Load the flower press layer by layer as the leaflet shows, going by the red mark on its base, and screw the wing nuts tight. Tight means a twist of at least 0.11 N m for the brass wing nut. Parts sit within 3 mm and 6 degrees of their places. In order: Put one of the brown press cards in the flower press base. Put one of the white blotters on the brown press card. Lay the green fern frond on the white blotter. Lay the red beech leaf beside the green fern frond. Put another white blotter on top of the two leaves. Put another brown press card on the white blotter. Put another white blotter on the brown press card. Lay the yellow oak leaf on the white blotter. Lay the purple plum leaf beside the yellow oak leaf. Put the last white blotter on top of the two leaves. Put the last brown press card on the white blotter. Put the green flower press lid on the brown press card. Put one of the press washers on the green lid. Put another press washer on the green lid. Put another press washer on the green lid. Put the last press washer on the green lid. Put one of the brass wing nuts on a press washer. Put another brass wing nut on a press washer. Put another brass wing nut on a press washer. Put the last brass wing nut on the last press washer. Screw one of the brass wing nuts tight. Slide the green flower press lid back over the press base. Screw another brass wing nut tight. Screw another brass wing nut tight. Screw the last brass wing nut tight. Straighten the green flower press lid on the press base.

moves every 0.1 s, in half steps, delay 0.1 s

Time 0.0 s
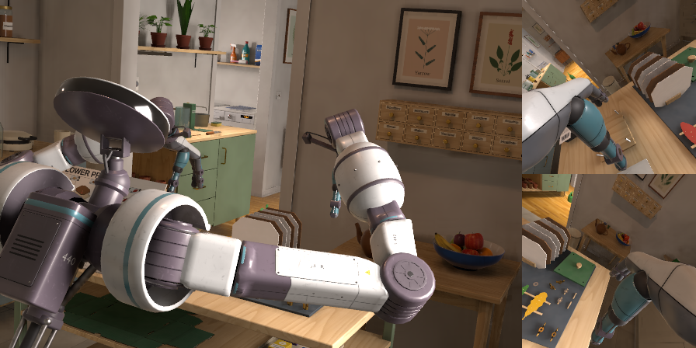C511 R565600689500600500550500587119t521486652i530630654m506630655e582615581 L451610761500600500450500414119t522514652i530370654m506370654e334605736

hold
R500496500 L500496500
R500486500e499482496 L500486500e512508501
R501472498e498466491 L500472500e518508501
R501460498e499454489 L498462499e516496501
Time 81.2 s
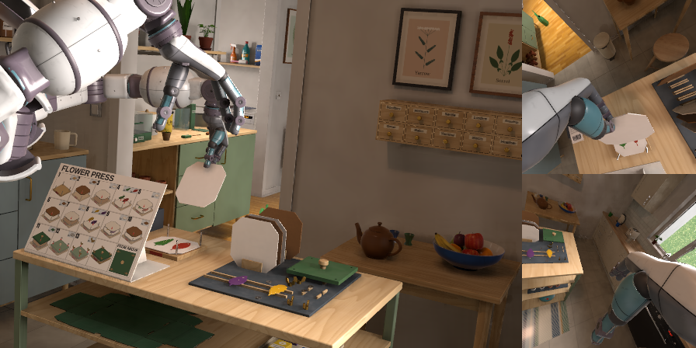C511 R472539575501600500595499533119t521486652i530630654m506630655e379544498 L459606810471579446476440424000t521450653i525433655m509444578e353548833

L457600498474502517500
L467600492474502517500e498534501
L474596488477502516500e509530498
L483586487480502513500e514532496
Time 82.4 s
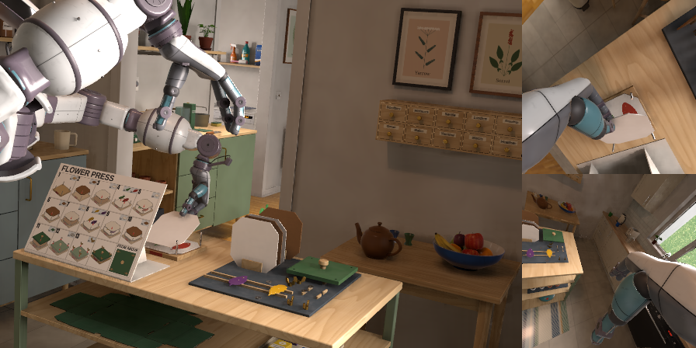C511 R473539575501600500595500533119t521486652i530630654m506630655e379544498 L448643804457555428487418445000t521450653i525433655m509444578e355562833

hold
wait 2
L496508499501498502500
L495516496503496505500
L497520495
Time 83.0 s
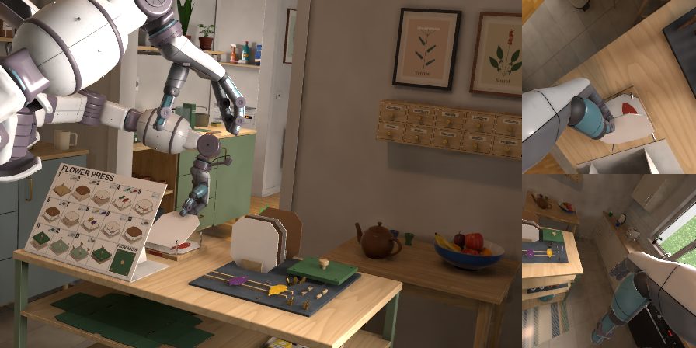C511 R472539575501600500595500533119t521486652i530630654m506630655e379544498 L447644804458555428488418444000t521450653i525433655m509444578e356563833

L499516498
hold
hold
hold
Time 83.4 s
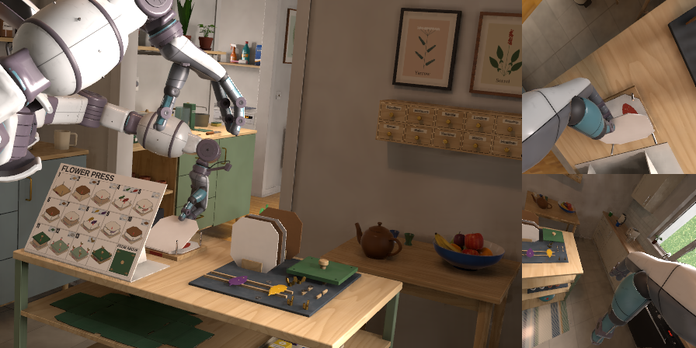C511 R473539575500600500595500533119t521486652i530630654m506630655e379544498 L447647804458555428490418444000t521450653i525433655m509444578e356564833

hold
L502502501t502494498i501506498
L501506502t500498499i500502499
L501510502507500498500t500501500i500499500
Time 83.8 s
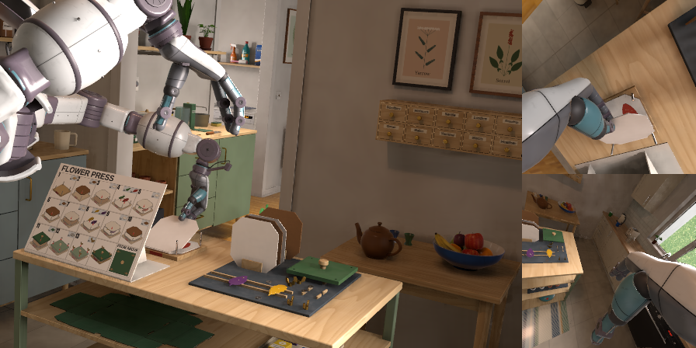C511 R473539575500600500595500533119t521486652i530630654m506630655e379544498 L447647804458555428490418444000t521451653i525433655m509444578e356564833

L503514505512500493500
L503524505519500487500t500501500i500499500
L503532505523500486500t500501500i500499500
L503534505523500486500t500503500i499497500
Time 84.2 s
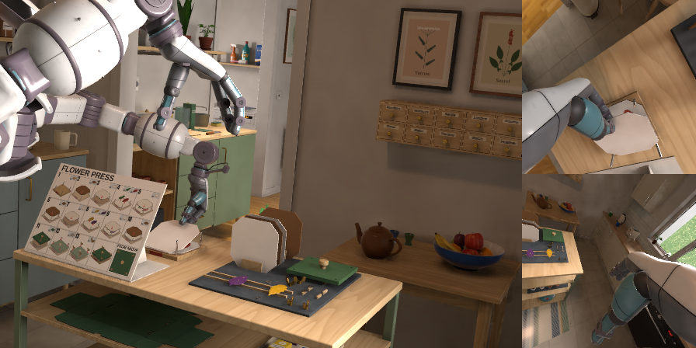C511 R472539575500600500595500533119t521486652i530630654m506630655e379544498 L448653805463568437483428432000t521453653i525431655m509444578e354564833

L505532506520500487500t500508500i499493500m500502503e489496503
L505524510513500491500t501511500i499490499m500501505
L508512515507500496500t501508500i499493500m500501510
L509508517t501503500i500497500
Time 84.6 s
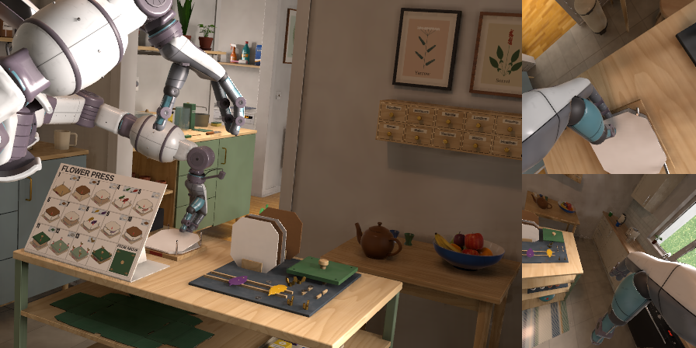C511 R473539575500600500595500533119t521486652i530630654m506630655e379544498 L449658808466575444480436426008t521462653i523421655m509446585e353564834

L511506518t500499500m500500505
L513498520t500499500m500500503
L514490523m500500503
L510492515
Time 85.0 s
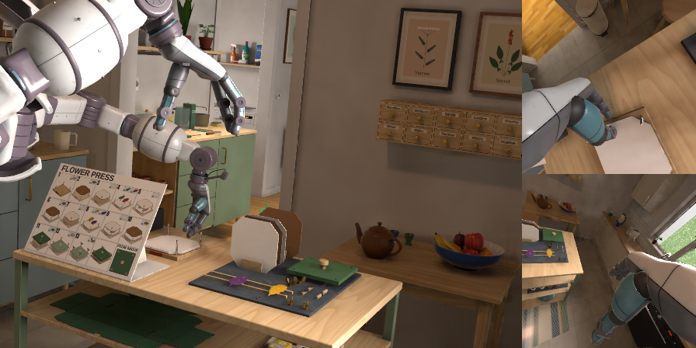C511 R473539575501600500595500533119t521486652i530630654m506630655e379544498 L452658812466575444480436426007t522461653i524422655m509446590e355564833

L503498505m500500503
hold
hold
L537476486510498493500t500499500i500501500
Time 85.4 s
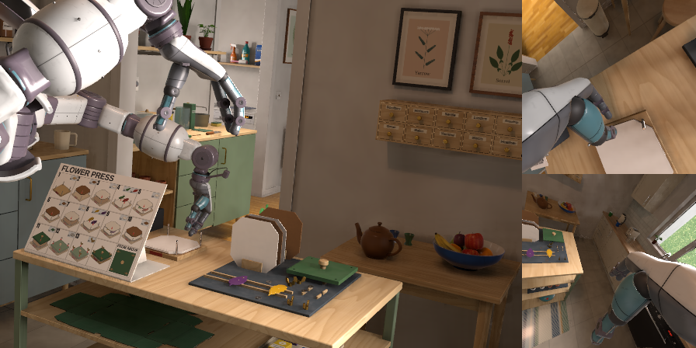C511 R473539575500600500595500533119t521486652i530630654m506630655e379544498 L453657813467576444480436426007t522461653i524422655m509446592e355564833

L574452474520498487500t500496500i500504500
L592440464525500485500e559472484
L590446464525500485500t500496500i500504500e562472481
L590444464525500485500t500495499i501506499e565474477
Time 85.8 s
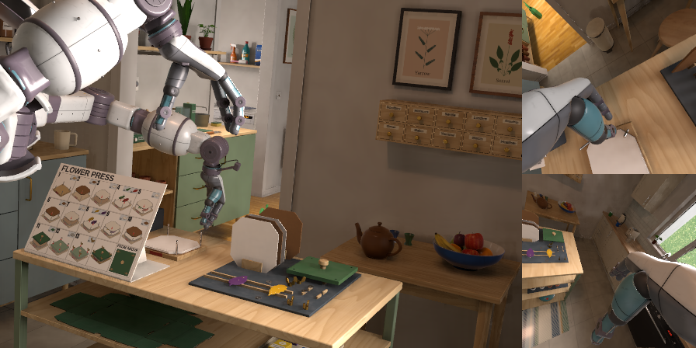C511 R473539575500600500595500533119t521486652i530630654m506630655e379544498 L473645807476588459474454415001t522457653i524426655m509446592e366559830

L587446467525498486500t499500500i500501500e566476476
L587446467525498485500t500499500i500502500e569476472
L587446467525500485500t501493498i501507498m500500498e568476468
L587444465525500485500t501500500i500501500m500499500e571474463
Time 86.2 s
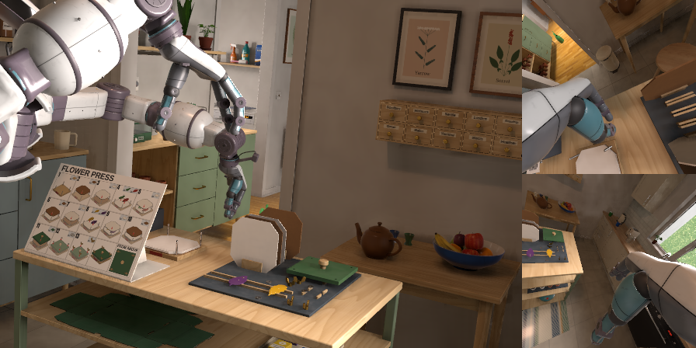C511 R472539575501600500595500533119t521486652i530630654m506630655e379544498 L492634801487596476471473408000t522453652i525432654m509446592e381554824

L588446463525498485500t500501501i500498501e573474459
L587448465525498485500e574476455
L587448467525500485500t499502501m500500501
L582452468525500486500i500499500
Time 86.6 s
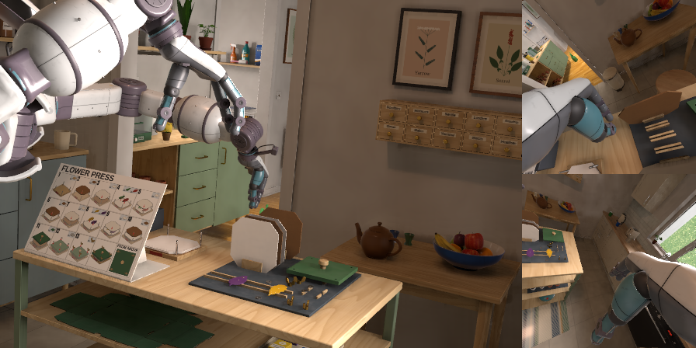C511 R473539575500600500595500533119t521486652i530630654m506630655e379545498 L512622795497600494470494405000t522456654i524428655m509445593e397549815

L576464470522498488500
L566480474520500489500
L556498479517500491500e548496456
L535522487512500493500e532506470
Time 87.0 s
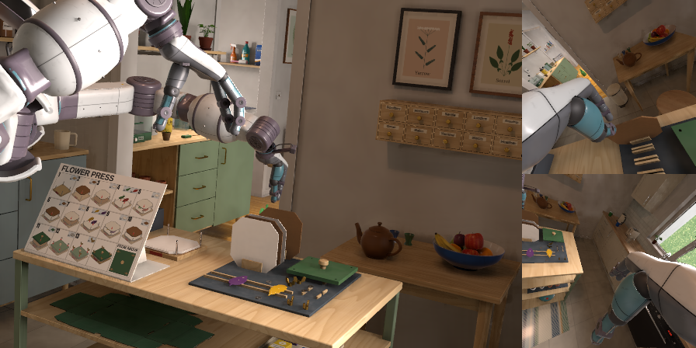C511 R473539575500600500595500533119t521486652i530630654m506630655e379545498 L525619791503600507470508405000t521456653i524427655m509445593e410547804

L514536496e515516486
L499530502
hold
L498500499
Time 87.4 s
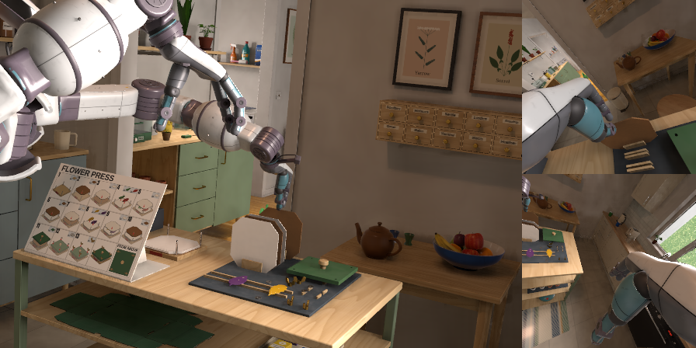C511 R473539575500600500595500533119t521486652i530630654m506630655e379544498 L527624790505599509470510405000t521456653i524427655m509445593e412549803

hold
hold
hold
hold
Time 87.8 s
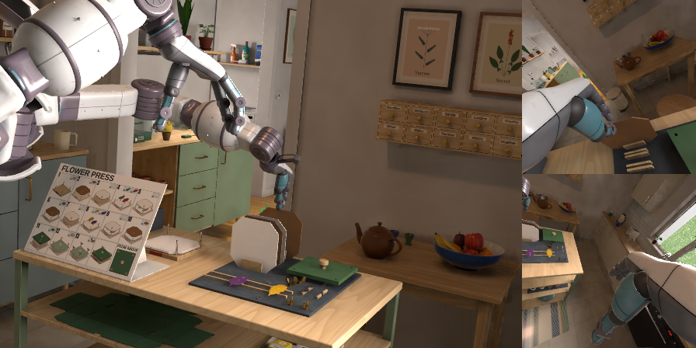C511 R473539575500600500595500533119t521486652i530630654m506630655e379544498 L527624790505599509470510405000t521456653i524427655m509445593e412549803

hold
L503516505498500501500
L505530506
L503534503498500501500
L502524501
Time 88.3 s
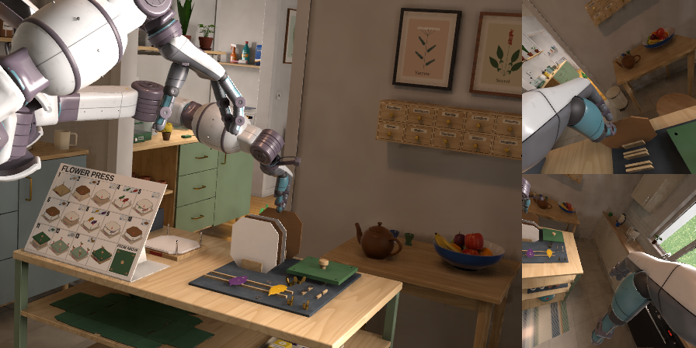C511 R472539575500600500595500533119t521486652i530630654m506630655e379544498 L527628791504600508470509405000t521456653i524427655m509445593e412552802

L500512500
hold
hold
hold
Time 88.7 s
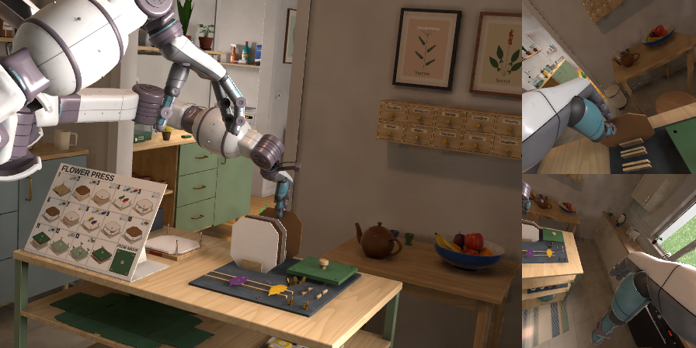C511 R473539575501600500595500533119t521486652i530630654m506630655e379544498 L527630791504600508470508405000t521456653i524427655m509445593e412553802

Lt500497500i500502500
Lt500494500i500506500
hold
Lt500494500i501506500
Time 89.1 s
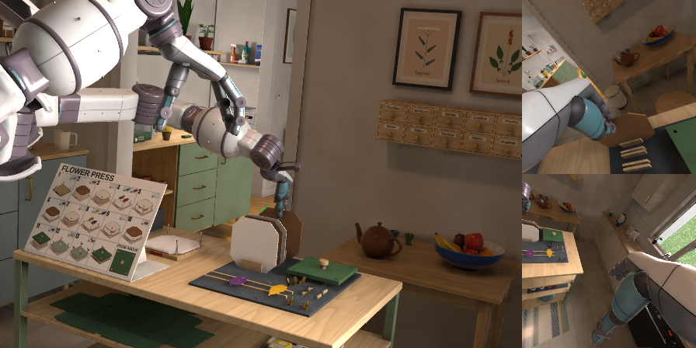C511 R473539575500600500595500533119t521486652i530630654m506630655e379544498 L527630791504600508470508405000t521452654i524431656m509445593e412553802

Lt500497499i500503499
Lt501494497i501506497m500500497
Lt501491496i502509496m500501496
hold
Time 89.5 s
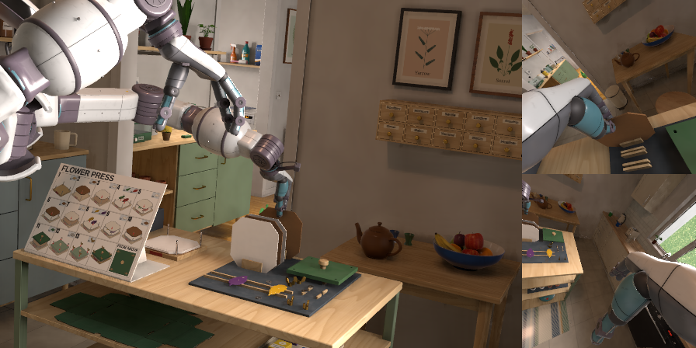C511 R473539575500600500595500533119t521486652i530630654m506630655e379544498 L527630791504600508470508405000t522451653i525433655m509446590e412553802

Lt501491497i502509497m500500496
L500494500i501509497m500500496
L500470500m500500496e499480502
L500438500m500500496e497464503
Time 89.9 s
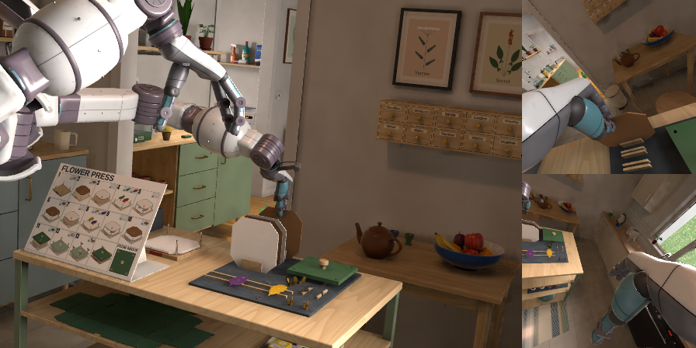C511 R473539575500600500595500533119t521486652i530630654m506630655e379544498 L527628791504600508470509405000t522451653i525433655m509446586e412552802

L500412500e493456504
L500398500m500500496e493452502
L498394499e494450500
L498396499m500500497e494452498
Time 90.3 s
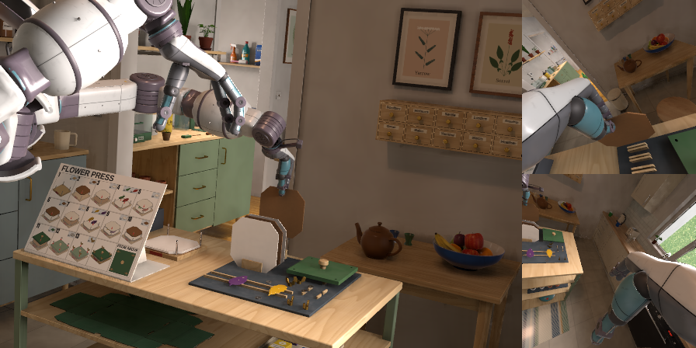C511 R472539575500600500595500533119t521486652i530630654m506630655e379545498 L527604791504600508470509405000t521451653i525433655m509446581e410541803

L502394501e495452494
L496402501m500499498e493454496
L465432506498500501500e472466519
L433466516495500503500e448482543
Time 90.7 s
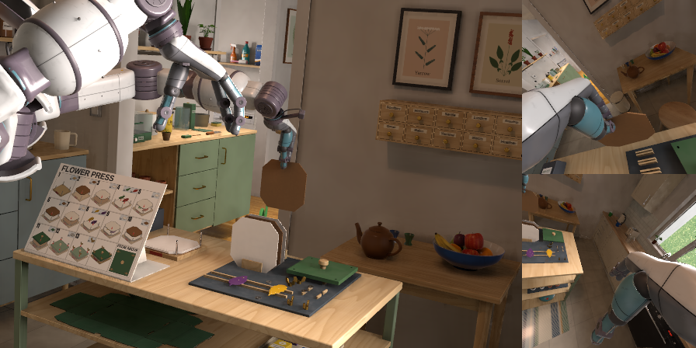C511 R473539575500600500595500533119t521486652i530630654m506630655e379544498 L525587791504600507470508405000t521451653i525433655m509445579e407532804

L410494523493500504500e431498557
L400510527490500505500e422506560
L398524528488500507500e418512559
L401532525485500510500e419520555
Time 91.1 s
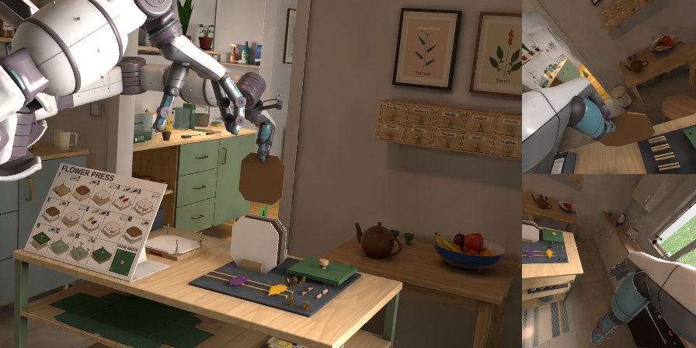C511 R472539575500600500595500533119t521486652i530630654m506630655e379544498 L501589796501600499470500405000t521451653i525433655m509445579e390533817

L405540524480500513500e421524550
L410548523477500514500e424530544
L414556525475502515500e424530540
L417566526472502517500
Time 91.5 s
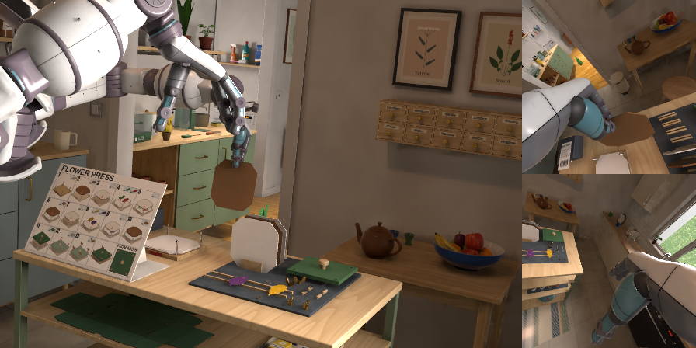C511 R473539575500600500595500533119t521486652i530630654m506630655e379544498 L484598799493599485470484406000t521451653i525433655m509445579e373538827

L424568526470502518500
L427574522467502520500
L436572521467500520500
L441570518467500520500
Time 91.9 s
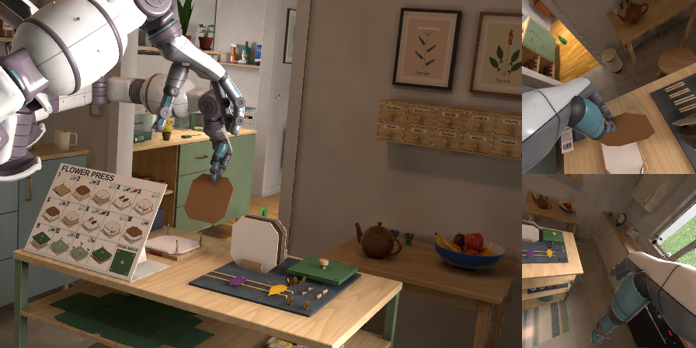C511 R472539575501600500595500533119t521486652i530630654m506630655e379544498 L466614803479589461473456414000t521451653i525433655m509445579e360547832

L445566517469502520500e466526511
L449564518470502518500e472522509
L454562514468500518500
L457564512469500520500
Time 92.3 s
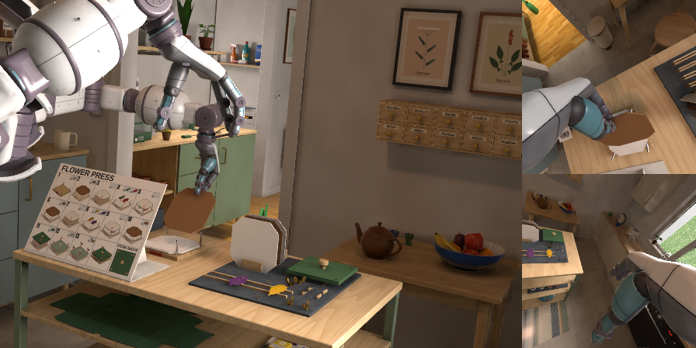C511 R472539575501600500595500533119t521486652i530630654m506630655e379545498 L454628805467574441480434428000t521451653i525433655m509445579e353553834

L464562508469502520500
L470562504472502519500
L480558496482500511500
L490546493494500505500
